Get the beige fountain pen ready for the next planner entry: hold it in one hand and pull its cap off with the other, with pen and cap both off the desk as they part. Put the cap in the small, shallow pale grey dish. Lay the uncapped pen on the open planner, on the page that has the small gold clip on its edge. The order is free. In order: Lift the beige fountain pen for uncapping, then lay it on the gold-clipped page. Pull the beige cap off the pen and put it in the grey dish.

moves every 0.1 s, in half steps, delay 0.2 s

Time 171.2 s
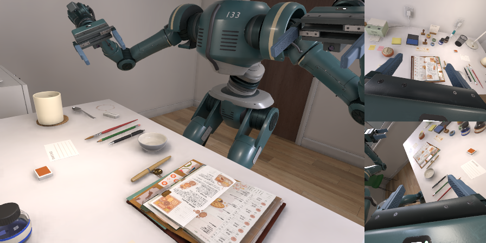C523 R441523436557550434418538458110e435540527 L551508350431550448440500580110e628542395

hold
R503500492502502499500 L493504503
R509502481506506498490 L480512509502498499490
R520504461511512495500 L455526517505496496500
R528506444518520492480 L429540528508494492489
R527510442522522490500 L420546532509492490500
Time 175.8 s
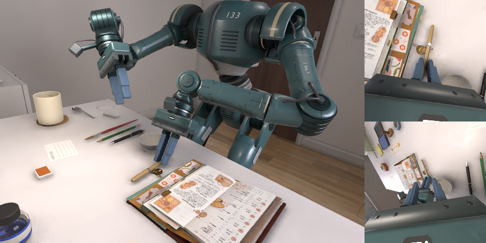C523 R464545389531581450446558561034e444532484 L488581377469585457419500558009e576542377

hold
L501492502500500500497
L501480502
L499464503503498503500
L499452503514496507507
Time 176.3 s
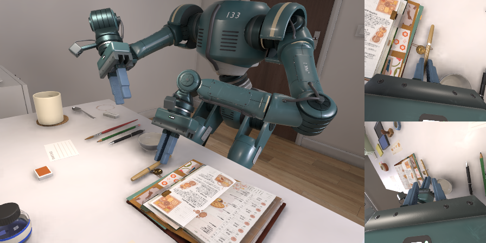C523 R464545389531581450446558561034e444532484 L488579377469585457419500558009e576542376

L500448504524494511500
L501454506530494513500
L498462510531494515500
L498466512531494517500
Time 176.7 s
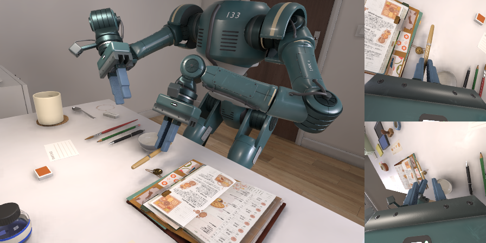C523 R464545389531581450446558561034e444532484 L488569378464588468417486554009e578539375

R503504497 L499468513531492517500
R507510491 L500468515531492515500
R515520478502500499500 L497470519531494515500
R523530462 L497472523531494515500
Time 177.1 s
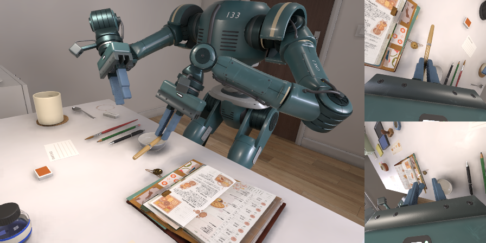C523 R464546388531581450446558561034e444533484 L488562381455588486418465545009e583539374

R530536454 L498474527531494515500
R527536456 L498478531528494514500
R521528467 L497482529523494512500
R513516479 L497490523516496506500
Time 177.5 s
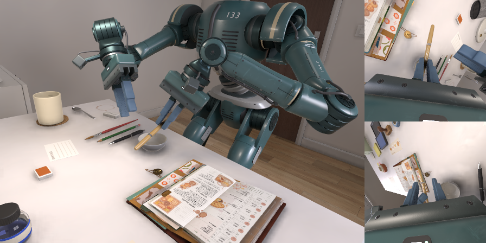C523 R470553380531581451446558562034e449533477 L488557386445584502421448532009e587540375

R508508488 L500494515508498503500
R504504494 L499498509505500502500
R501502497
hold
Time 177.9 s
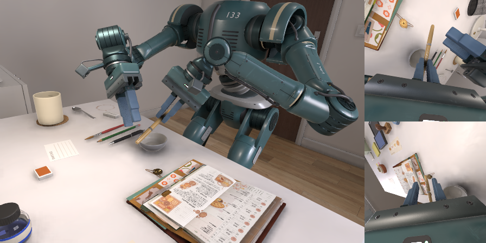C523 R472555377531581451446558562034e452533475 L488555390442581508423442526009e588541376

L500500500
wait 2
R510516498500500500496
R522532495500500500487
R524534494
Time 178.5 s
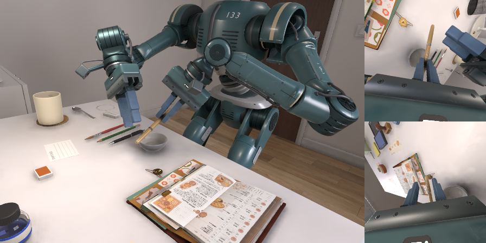C523 R472556377531581451446558561032e452534475 L488555390442581508423442526009e588542376

R515524495
R510516498
R506510499
R502504499
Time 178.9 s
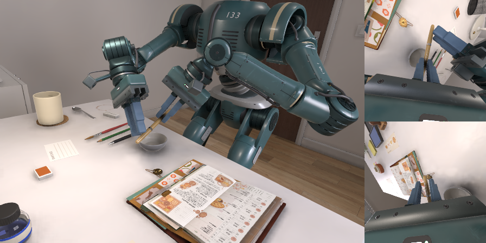C523 R476562376531581451446558562021e454537475 L488555390442581508423442526009e588542376

hold
hold
R500500500500502500479 L500500500500500500490
hold
R500500500
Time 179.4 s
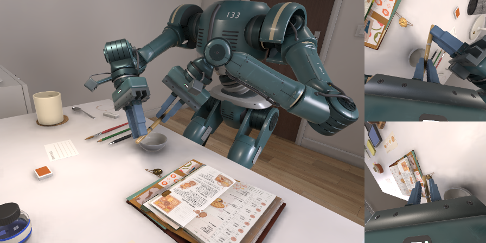C523 R476562376531581451446558562021e454537475 L488555390442581508423442526009e588542376

hold
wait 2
R499500498 L501500502
R496502495 L504498505
R494504492 L506498508
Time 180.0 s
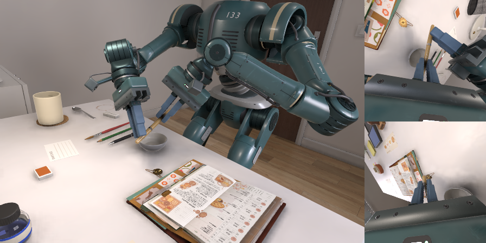C523 R476562375531581451447558562010e454537475 L488555390442581508423442526009e588542376

R488506488500500500500 L508496514
R491506484 L509494511
R488506483 L510492513
R488508483 L510494513
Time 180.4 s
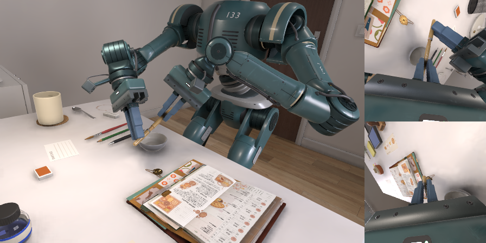C523 R475563373531581451447558562010e455536473 L489555392442581508423442526009e588541376

R488508483 L508494514
R489506485 L507494512
R491504489 L507496510
R495502493 L504498505
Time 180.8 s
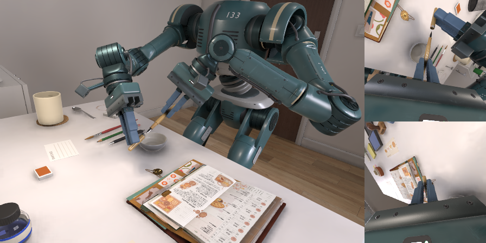C523 R472565370531581451447558562010e457534470 L491553395442581508423442526009e589541376

hold
hold
hold
R502500510500498504507 L507500486495502498507
R507500521498492512500 L518500471489504496500
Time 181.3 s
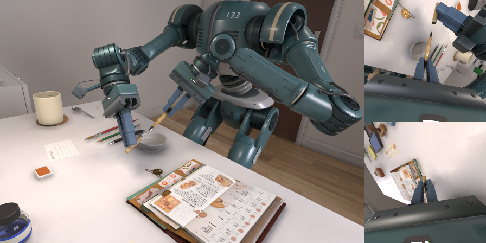C523 R472565369531581451447558562010e457533470 L491553395442581508423442526009e589541376

R511500535498486520500e486516523 L531502450482506493500
R512500543498480527500 L538504436474508490500
R512500543498478531500 L539506433470512487500
R509502540496478532500 L537510438470512487500
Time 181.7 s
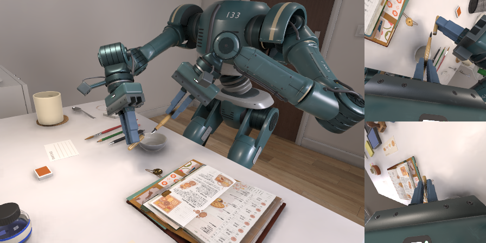C523 R473565374526584452437552557010e454536474 L496553388445584502421448534009e595537374

R509502535496478532500 L535512444468512487500
R509502535498476531500 L533514446468510486500
R511502535498476531500 L532516447468510486500
R509504535496478532500 L531520445468512487500
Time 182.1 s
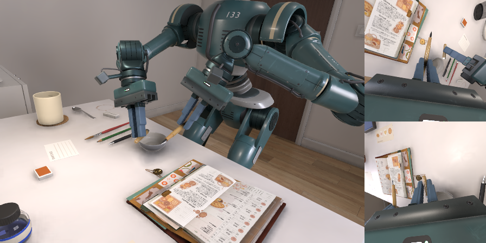C523 R475565382514587453418537544010e450536479 L503555375453587487421465550009e600532373

R511506535496478532500 L532528447468512487500
R510508537498478531500 L533534446470510487500
R510512539497478529500 L532544447473510488500
R510516539498482527500 L531550450476508489500
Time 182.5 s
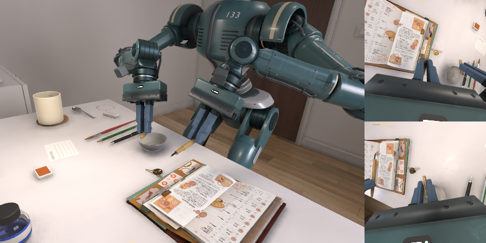C523 R477566390499588452405514527010e447536483 L511561363461587469423488563009e605529374

R509516531499488518500 L522542464484506494500
R505514522499494509500 L512528482493502499500
R501510513 L505516491
R501506508501498502500 L501508497500500500500
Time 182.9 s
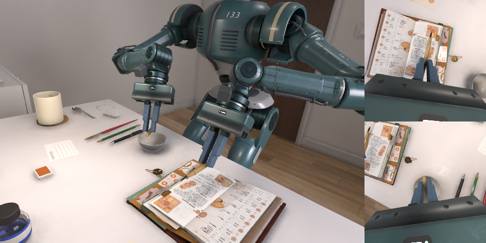C523 R479569396492586450402501518010e444536487 L515569356464585460426500567009e610529375

hold
L500502500
L500500500
hold
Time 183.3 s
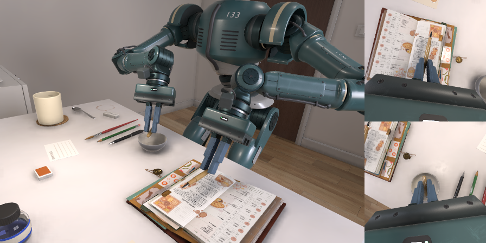C523 R479570398491586451401500517010e444537487 L516571355464584460426500567009e611529376

R502502499 L500500500
R504512498 L500508500
R508524499 L501518502
R506534499 L499524503
R504538500 L498526501500502500500
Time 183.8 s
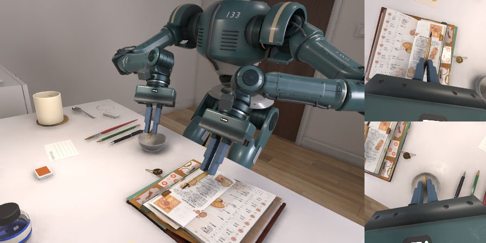C523 R480572398492586450401500517010e445538487 L516572355464584460426500567009e611530376

R501530502 L500520500
R500518500 L502512499
R500508500 L500504500
L500502500
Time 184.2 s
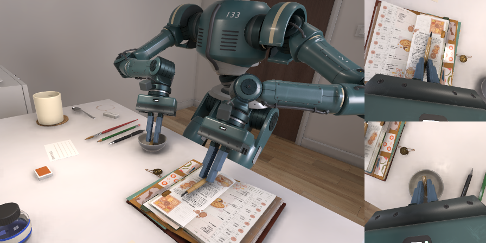C523 R480578398491586451401500517010e446540488 L516576355464584461426500568009e611531377

R500502500
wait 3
R500500500500500500510 L500500500500500500510
R500500500500500500509
hold
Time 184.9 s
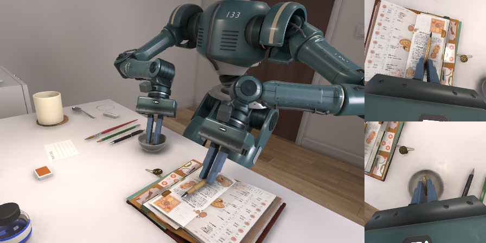C523 R480579398491586450401500517010e446541488 L516577355464584461426500567012e611531377

hold
R500492500 L500494500
R501478502 L500480500
R501452506500500500503 L503452503500500500504e502476490
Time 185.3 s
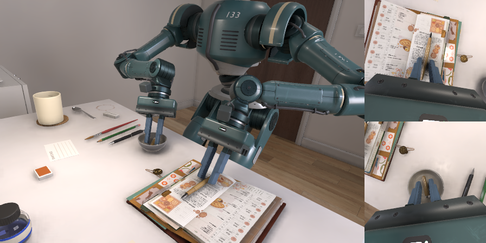C523 R480579398492586451401500517019e446541488 L516577355464584461426500567019e611531377

R501422513 L508422509
R503402523500500500520 L517402519500500500520
R506394534 L524396526
R507412536500500500529 L527412527500500500528
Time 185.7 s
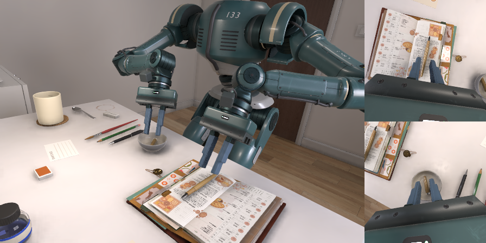C523 R481567400492586450401500517026e443535487 L517565356464584460426500568027e612525375

R506438528 L520440522
R503468516 L512470512
L504488505
hold
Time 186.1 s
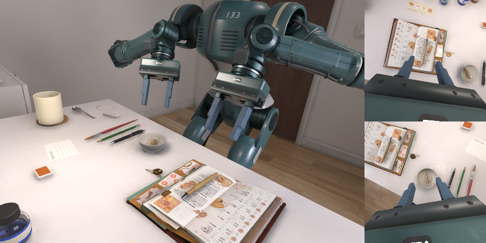C523 R482551406492586450401500517060e441529487 L522549362464584460426500568060e614520374

hold
hold
hold
hold
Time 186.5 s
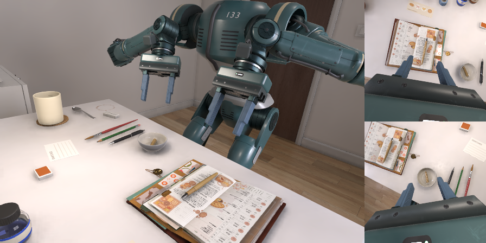C523 R482550406492586450401500517060e440529487 L522548362464584460426500567060e614520374

hold
hold
hold
hold
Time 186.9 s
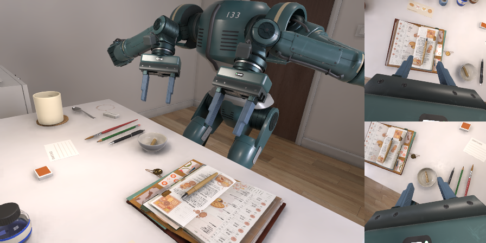C523 R482550406492586450401500517060e441529487 L522548362464584460426500567060e614520374

hold
hold
hold
hold
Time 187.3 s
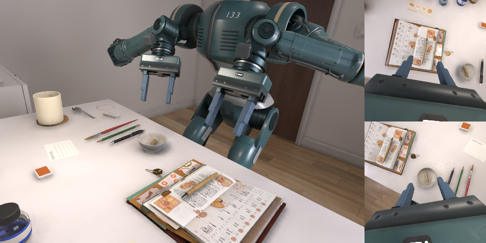C523 R482550406492586450401500517060e441529487 L522548362464584460426500567060e614520374

done
